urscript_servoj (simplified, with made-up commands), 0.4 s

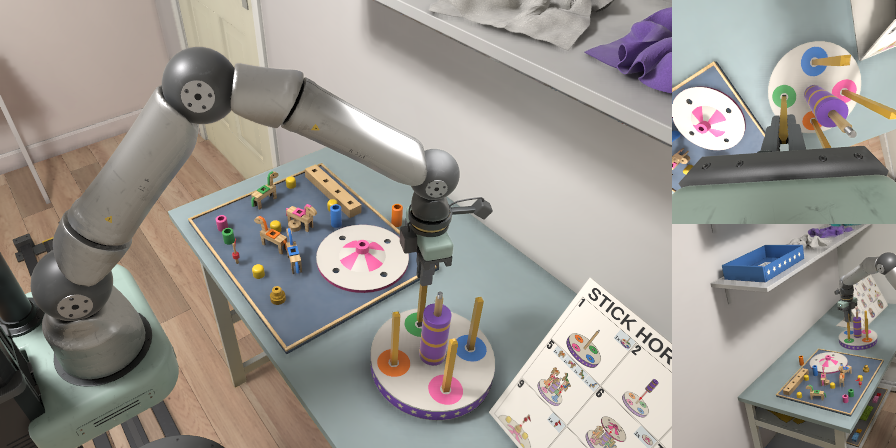R joints 11 36 -19 88 13 57 -12, 560 -238 951, 1 0 -100, -38 -92 0, 10. Torso joints 502. Camera 55 -749 1708, 40 63 -67, 83 -56 -3
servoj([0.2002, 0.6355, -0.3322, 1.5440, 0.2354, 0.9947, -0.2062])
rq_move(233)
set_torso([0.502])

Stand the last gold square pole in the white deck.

servoj([0.2036, 0.6424, -0.3291, 1.5450, 0.2378, 0.9876, -0.2100])
rq_move(255)
